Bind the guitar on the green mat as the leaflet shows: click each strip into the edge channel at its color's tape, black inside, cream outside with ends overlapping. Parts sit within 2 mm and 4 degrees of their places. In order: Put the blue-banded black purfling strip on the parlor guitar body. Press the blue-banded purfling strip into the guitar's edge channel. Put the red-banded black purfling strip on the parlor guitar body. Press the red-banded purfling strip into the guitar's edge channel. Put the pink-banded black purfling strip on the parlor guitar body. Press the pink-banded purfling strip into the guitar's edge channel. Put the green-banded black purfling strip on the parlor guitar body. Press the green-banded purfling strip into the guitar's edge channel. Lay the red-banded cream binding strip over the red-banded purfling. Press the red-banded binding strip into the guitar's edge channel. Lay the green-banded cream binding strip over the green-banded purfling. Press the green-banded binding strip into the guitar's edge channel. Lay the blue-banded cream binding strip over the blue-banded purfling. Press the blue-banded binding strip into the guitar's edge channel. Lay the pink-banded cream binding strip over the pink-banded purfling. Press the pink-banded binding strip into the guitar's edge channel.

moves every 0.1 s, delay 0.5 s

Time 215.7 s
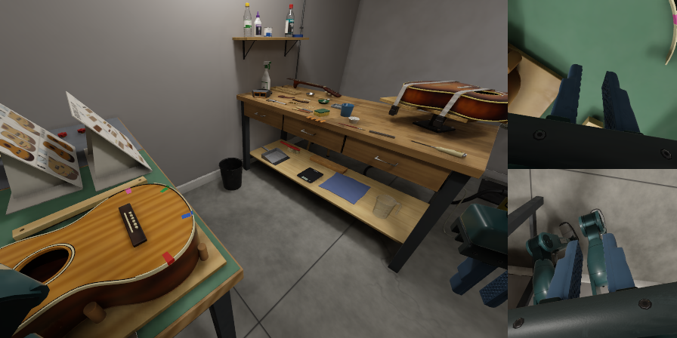C534 R578574282500600500588500453022e634539235 L330590294501600500403501524022e375534232

hold
hold
L500500501
hold
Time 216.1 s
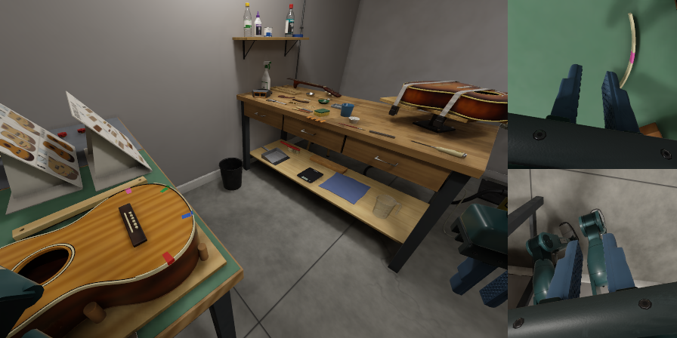C534 R578574282500600500588500453022e634539235 L319601295500600500400500497022e373538243

L500501501500500500540
L500502501500500500540
L500504500500501500540
L500505500500501500540
L500505500500501500540
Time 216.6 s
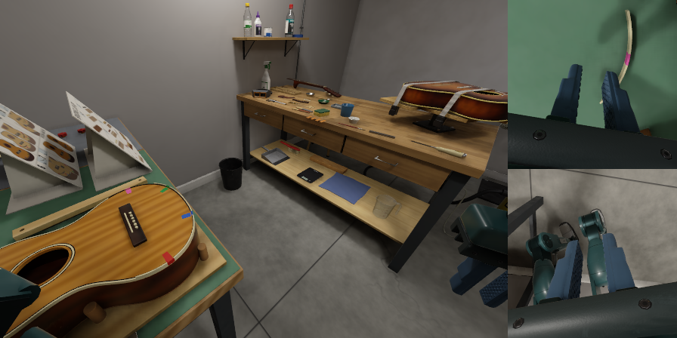C534 R578574282500600500588500453022e634538235 L318603296500600500400500496022e373539244

L500505500500501500536
L500506500
L500506500
L500505500500501500500
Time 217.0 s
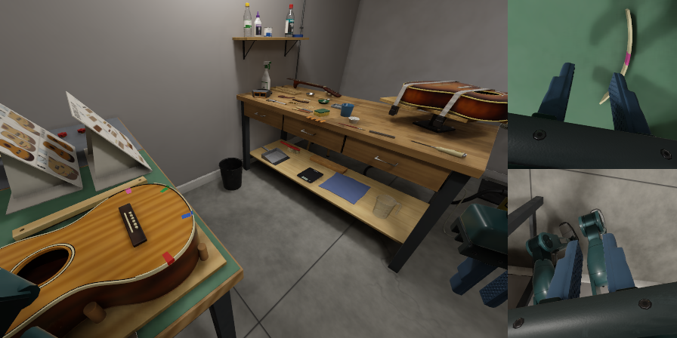C534 R578574282500600500588500453022e634538235 L318604296500600500400500497045e372539245

hold
hold
hold
L501502500
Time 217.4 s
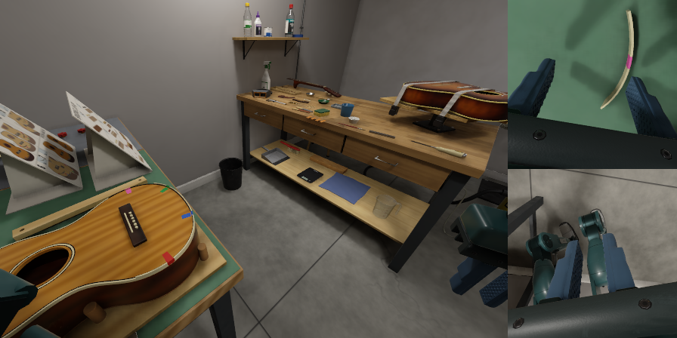C534 R578574282500600500588500453022e634538235 L318606296500600500400500498081e372540245

L501505500500501500500
L500509499
L500511500
L500507500
hold
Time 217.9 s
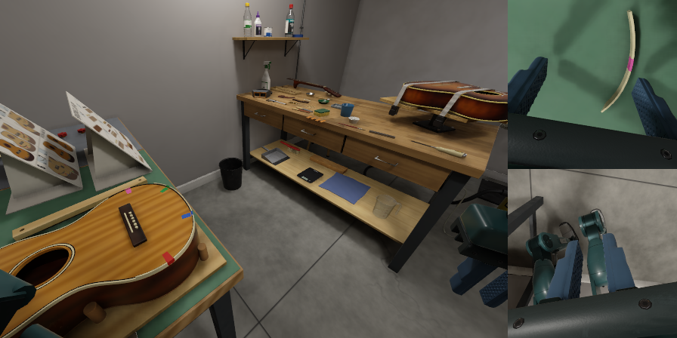C534 R578574282500600500588500453022e634538235 L318607296500600500400500499085e372540245

L500500500
hold
L500500500500500500460
L502500500500500500460
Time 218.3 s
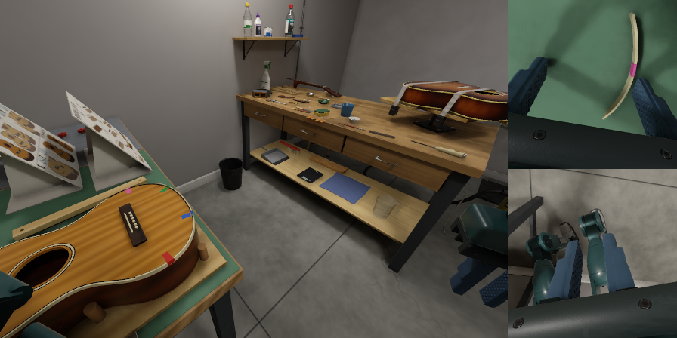C534 R578574282500600500588500453022e634538235 L318611296500600500400500499085e372541245

L503500500500500500460
L504500500500500500460
L504500500500500500460
L505500500500500500466
L505500500
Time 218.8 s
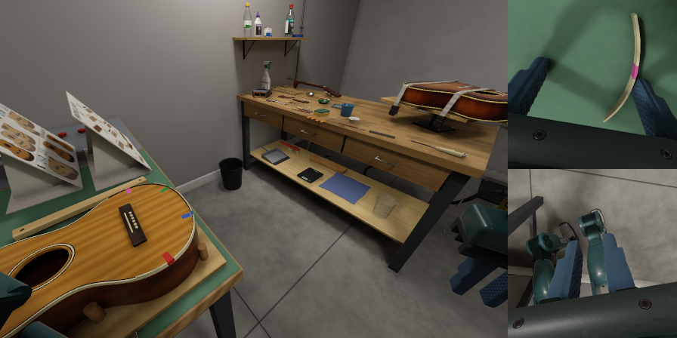C534 R578574282500600500588500453022e634538235 L319611296500600500400500499074e372541245

L504500500
L504500500
L504500500
L504500500
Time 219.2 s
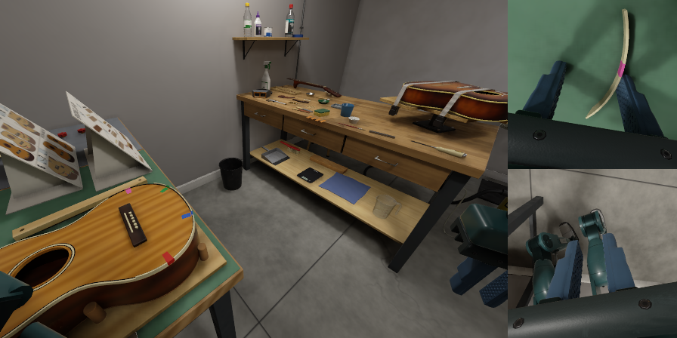C534 R578574282500600500588500453022e634538235 L320611296500600500400500499043e373541243

L503500500
L502499500
L500495500
L499490500
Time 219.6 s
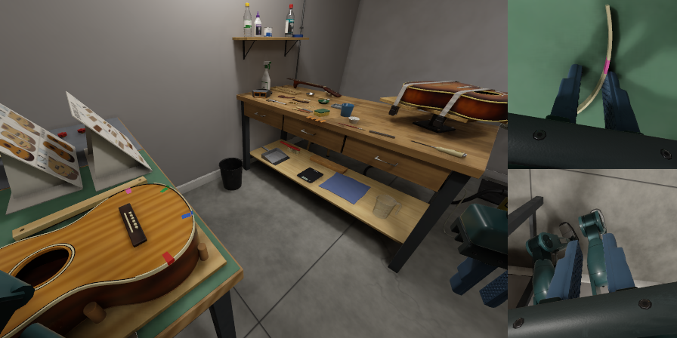C534 R578574282500600500588500453022e634538235 L322611296500600500400500499022e373540242

L495489499500499500500
L492492499
hold
L498499501
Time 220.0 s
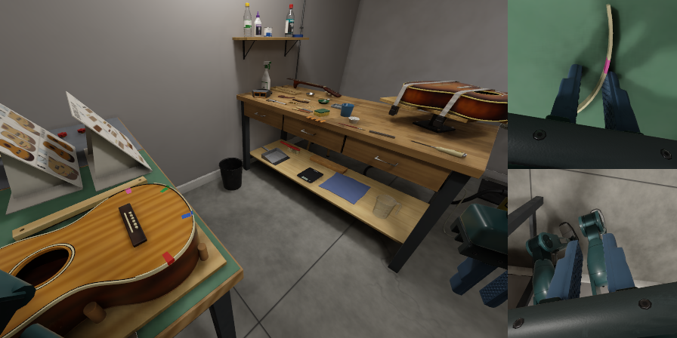C534 R578574282500600500588500453022e634538235 L323611296500600500400500500022e373540241

hold
hold
L500503501500498500500
L500506501500496500500
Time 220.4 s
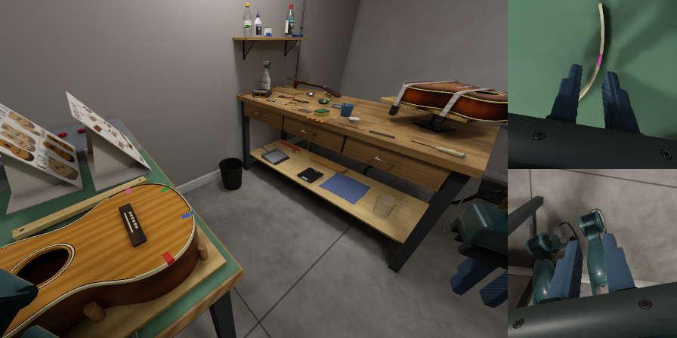C534 R578574282500600500588500453022e634538235 L321607296500600500400500498022e373539242

L500508501
L500508501
L500505500
L500502500
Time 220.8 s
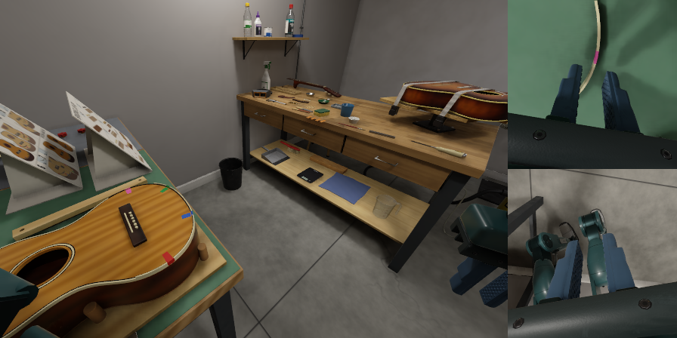C534 R578574282500600500588500453022e634538235 L321607296500600500400500497022e373539243

hold
hold
L500500500500500500478
hold
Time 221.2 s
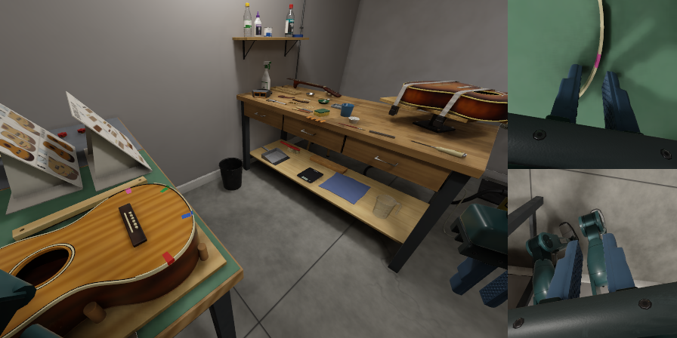C534 R578574282500600500588500453022e634538235 L321610297500600500400500495022e373540244

hold
hold
hold
hold
L500498500
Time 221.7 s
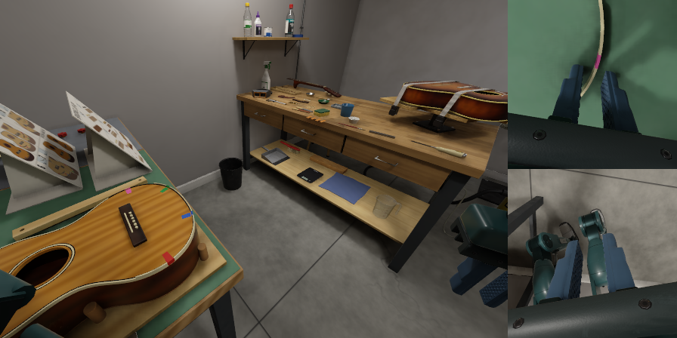C534 R578574282500600500588500453022e634538235 L321610297500600500400500495011e373540243

L501486501e500500497
L503471502500502500500
L510457507500508500500
L519449512500513500500
L529451519500516500500
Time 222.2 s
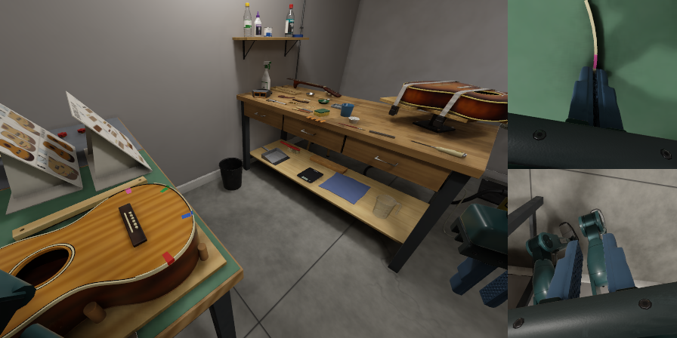C534 R578574282500600500588500453022e634538235 L321610297500600500400500495002e373540243

L538460525500516499500
L546471530499516499500
L550481533499516499500
L552490534500517499500
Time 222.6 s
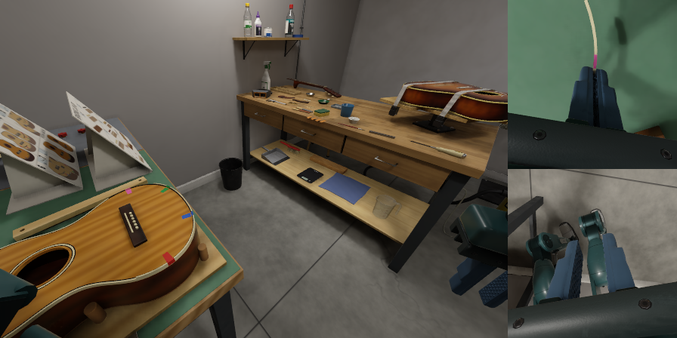C534 R578574282501600500588500453022e634539235 L324596299500600500400500503002e373537241

L552495534500517499500
L554498535500517500500
L554500535500516500500
L553501535500516499500e500510531
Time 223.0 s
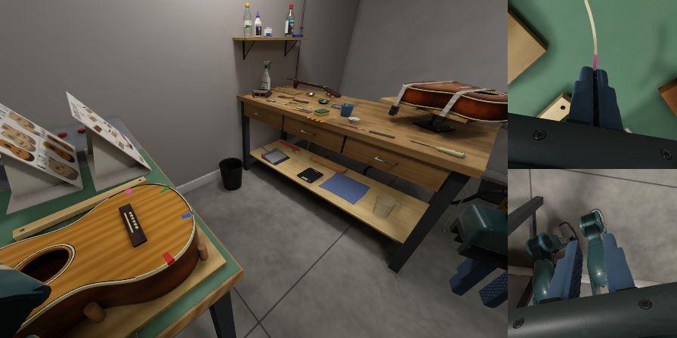C534 R578574282501600500588500453022e634539235 L341580309499600500403500526002e373533242

L552501534500516499500
L552500535500516500500
L553501534500516500500
L553501535500516499500
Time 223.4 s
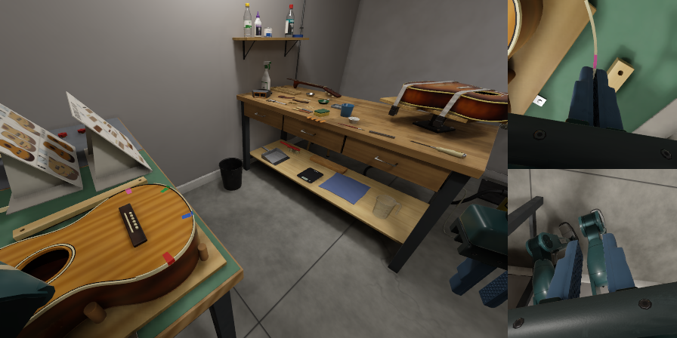C534 R578574282501600500588500453022e634539235 L363578324499600500413499549002e373534251

L551502534500516499500
L549503532500515500500
L545505529501513500500
L536507523501510500500
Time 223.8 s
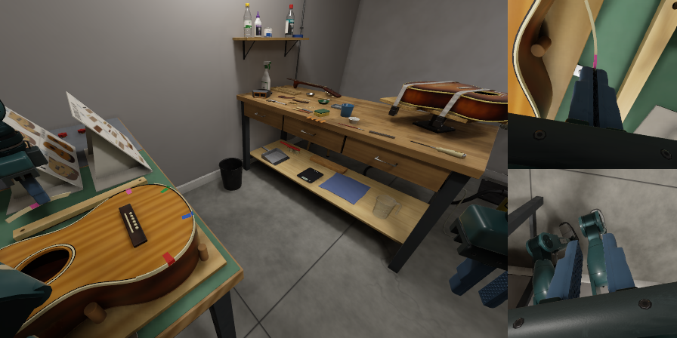C534 R578575282501600500588500453022e634539235 L386579339499600500427500568002e375539268

L526509517501507500500
L514507509
hold
L500500500
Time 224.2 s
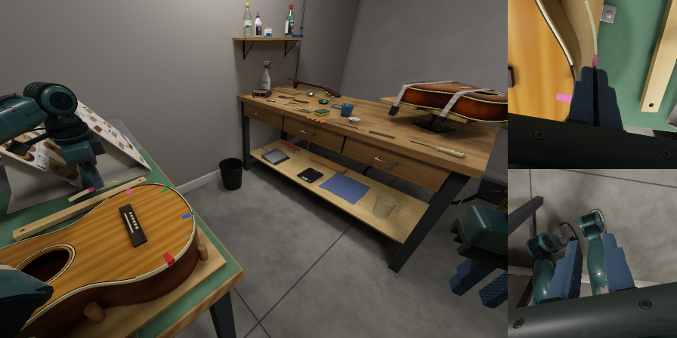C534 R578575282501600500588500453022e634539235 L407580352500600499444500583002e381543286

hold
hold
L502504501500499500500
L504507501500498500500
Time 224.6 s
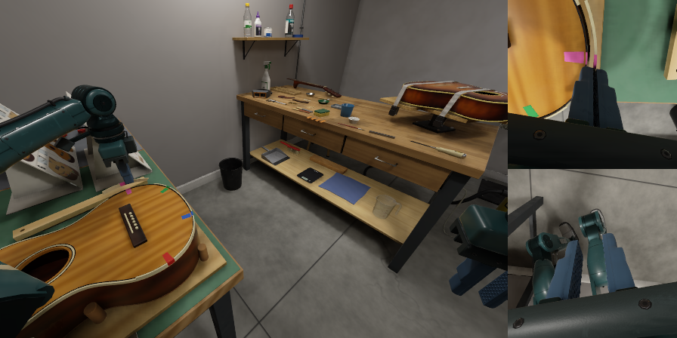C534 R578575282500600500588500453022e634539235 L417582359500600500451499587002e385545292

L504508500
L502506499
L501504498
L502503497
hold
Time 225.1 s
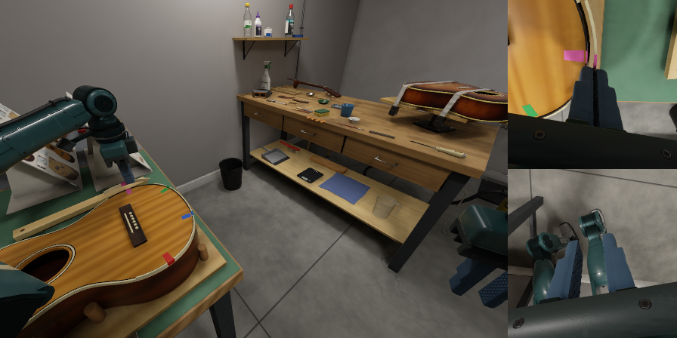C534 R578575282500600500588500453022e634539235 L417583359500600500450499587002e385545293

hold
L500502499
L500503499
hold
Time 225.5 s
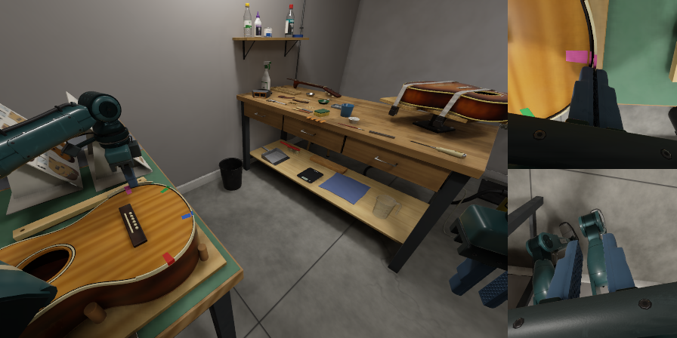C534 R578575282500600500588500453022e634539235 L418586358500600501449499586002e385546292

hold
L500502500499500499520
L500500499
L501497499
L502494497
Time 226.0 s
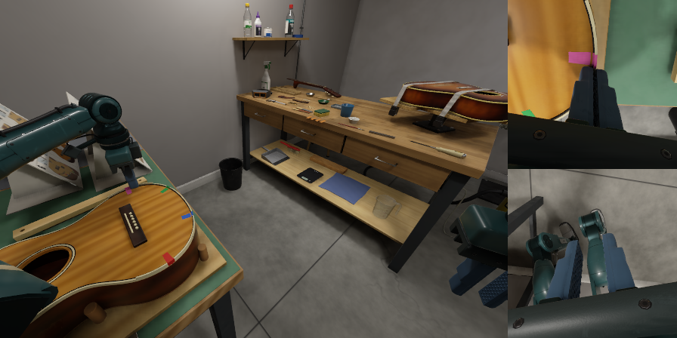C534 R578575282500600500588500453022e634539235 L418586358499600501450499586002e385546292

L504495494
L505498491
L503502493
L502504497
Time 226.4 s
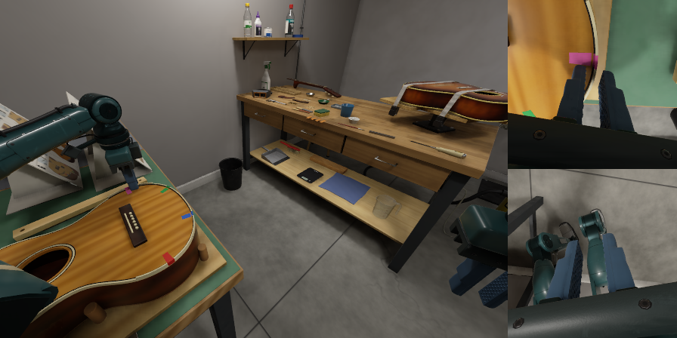C534 R578575282500600500588500453022e634539235 L419586358500600500450500586022e385546292

L501505499
L500505500
L500504500
L500504500
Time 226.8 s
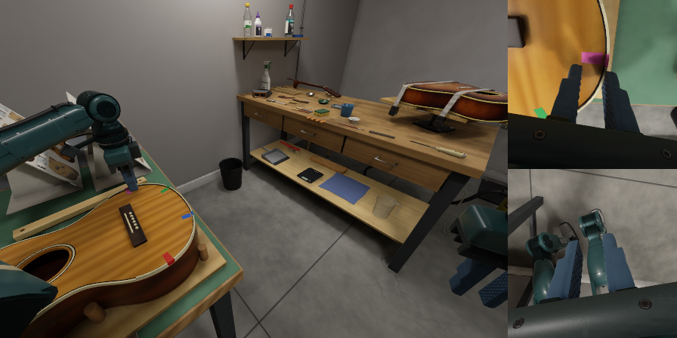C534 R578575282500600500588500453022e634539235 L420585355500600500450500586022e384545290

hold
hold
L500500500499500500538
L501494499
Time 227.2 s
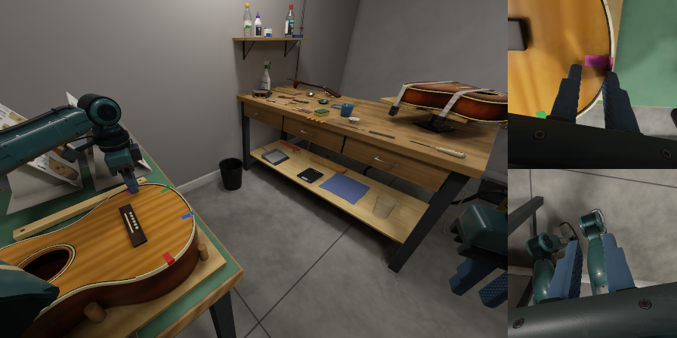C534 R578575282500600500588500453022e634539235 L420586355500600501450499586022e383545290

L502483496
L506473489
L512467476
L517465464
L518468459
L518473459
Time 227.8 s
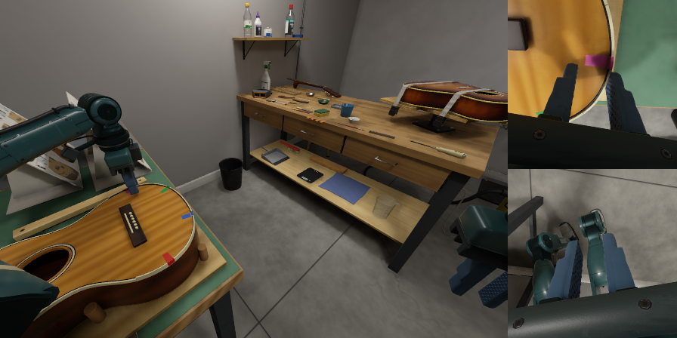C534 R578575282500600500588500453022e634539235 L421584354500600500449500586039e384545290

L516480465
L513486472
L507493485
L502498495
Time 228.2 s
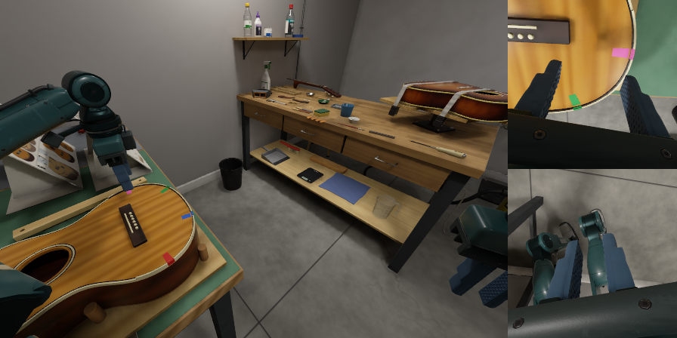C534 R578575282500600500588500453022e634539235 L426570343500600501450499586060e382542287

hold
L500500500
hold
hold
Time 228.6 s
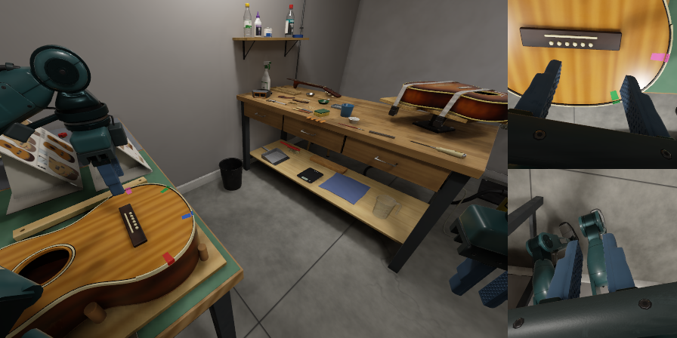C534 R578575282500600500588500453022e634539235 L432562329500600501450499586060e381541285

hold
hold
hold
hold
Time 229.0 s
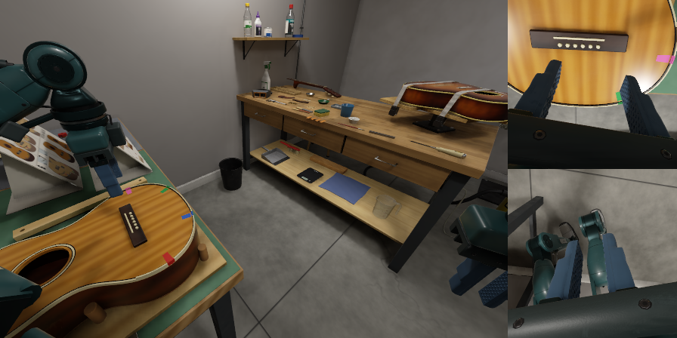C534 R578575282500600500588500453022e634539235 L432562329500600500449500586060e381541285

hold
hold
hold
hold
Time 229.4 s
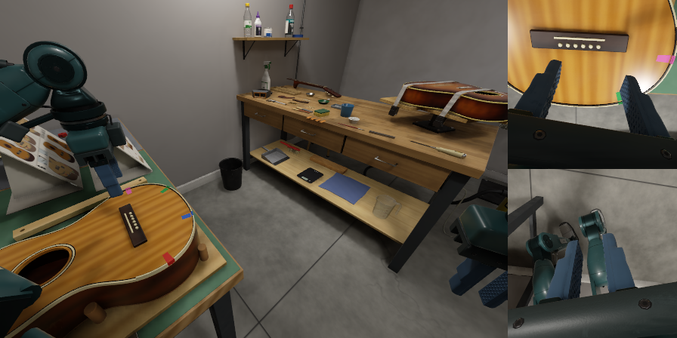C534 R578575282500600500588500453022e634539235 L432562329500600500449500586060e381541285

hold
hold
hold
hold
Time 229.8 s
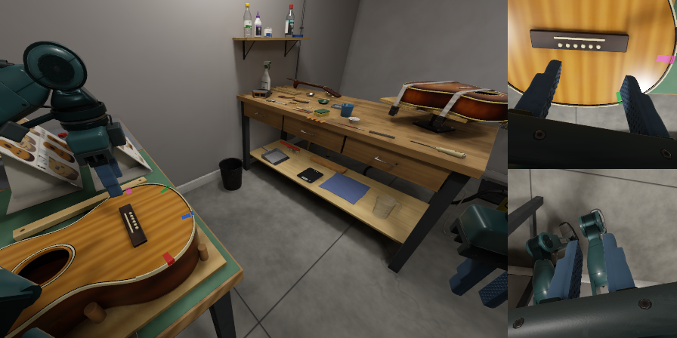C534 R578575282500600500588500453022e634539235 L432562329500600500449500586060e381541285

done
